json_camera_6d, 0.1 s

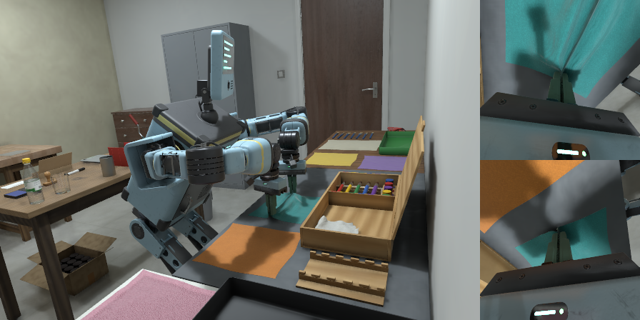R 111 177 1149, 9 96 25, -72 -11 69, 2. L 213 123 1321, 11 96 24, -95 3 30, 2. Base. Camera 495, -9 -96 -25
{"right": {"position": [0.111, 0.177, 1.149], "rotation": [-0.689, 0.243, -0.683, -0.719, -0.110, 0.686], "gripper": 0.002}, "left": {"position": [0.213, 0.123, 1.321], "rotation": [-0.279, 0.265, -0.923, -0.954, 0.031, 0.297], "gripper": 0.002}, "base": [0.000, 0.000, 0.000]}

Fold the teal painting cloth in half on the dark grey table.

{"right": {"position": [0.108, 0.160, 1.146], "rotation": [-0.690, 0.233, -0.686, -0.719, -0.111, 0.686], "gripper": 0.003}, "left": {"position": [0.210, 0.106, 1.318], "rotation": [-0.278, 0.267, -0.923, -0.955, 0.031, 0.296], "gripper": 0.005}, "base": [0.000, 0.000, 0.000]}
